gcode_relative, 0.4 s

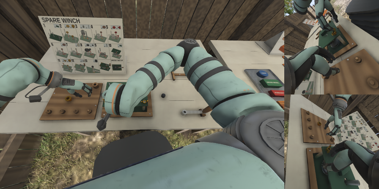R 324 43 115, 0 0 -100, 90 43 1, 33, tips 13 17 104, 19 64 106, 6 62 105. L 425 173 85, 0 0 -100, -1 100 0, 26, tips 13 -20 105, 20 -59 106, 5 -59 106. Base. Camera 130 -20 500, 47 -17 -87, -28 -96 4

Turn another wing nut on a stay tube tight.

T1 G91 G1 X10.3 Y38.5 Z6.0 A-0.2 B0.0 C0.0 S30.5
T1 M100 (index) -0.3 -1.1 -0.1
T2 G91 G1 X-0.4 Y0.5 Z0.1
